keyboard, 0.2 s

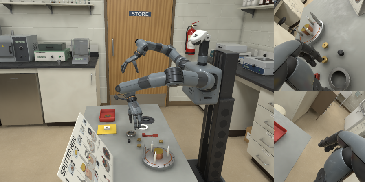R -47 391 1618, -1 100 1, -99 0 -10, 96, tips 17 -13 122, 29 106 123, 6 107 125, -18 107 121. L -9 605 1134, 1 100 2, -47 -1 88, 63, tips 17 -7 124, 27 -87 125, 6 -86 125, -13 -40 66. Base. Camera 681, 1 33 95, 100 -2 0

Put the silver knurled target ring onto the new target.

L> a4 f3 w7 e3
